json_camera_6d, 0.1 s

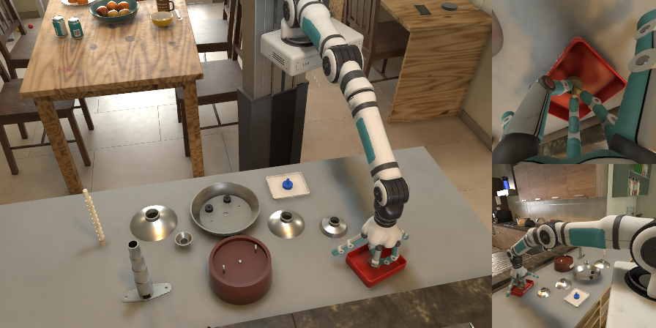R 375 268 1280, 2 79 62, 25 59 -77, 20, tips 0 -18 146, 112 -36 129, 11 15 147, -11 15 147, -112 -37 130. Base. Camera 1096, 0 -74 -67
{"arm": {"position": [0.375, 0.268, 1.280], "rotation": [0.967, -0.173, 0.185, 0.252, 0.592, -0.765], "gripper": 0.020, "thumb": [0.000, -0.018, 0.146], "index": [0.112, -0.036, 0.129], "middle": [0.011, 0.015, 0.147], "ring": [-0.011, 0.015, 0.147], "little": [-0.112, -0.037, 0.130]}, "base": [0.000, 0.000, 0.000]}

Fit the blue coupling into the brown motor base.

{"arm": {"position": [0.369, 0.245, 1.269], "rotation": [0.967, -0.173, 0.185, 0.252, 0.591, -0.767], "gripper": 0.025, "thumb": [0.000, -0.021, 0.146], "index": [0.112, -0.036, 0.129], "middle": [0.013, 0.017, 0.147], "ring": [-0.013, 0.017, 0.147], "little": [-0.113, -0.037, 0.129]}, "base": [0.000, 0.000, 0.000]}
